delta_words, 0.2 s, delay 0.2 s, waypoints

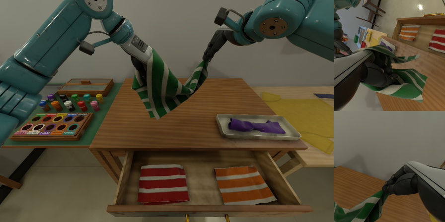R 138 146 437, -34 88 34, 19 -29 94, 0, tips 13 49 123, 21 48 125, 2 50 127. L -66 199 391, -6 92 40, -97 -14 19, 0, tips 15 -44 124, 22 -51 126, 3 -45 125. Base. Head 0 42. Camera 1308, 0 67 74, 100 0 0

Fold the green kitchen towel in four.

R left 7 down 41 near 3 tipnear 1 ccw 6 tipleft 7t506527486i497481490m503487492 L left 23 up 44 near 9 tipnear 4 cw 11 tipleft 7t504470485i498520490m503508495 E500502
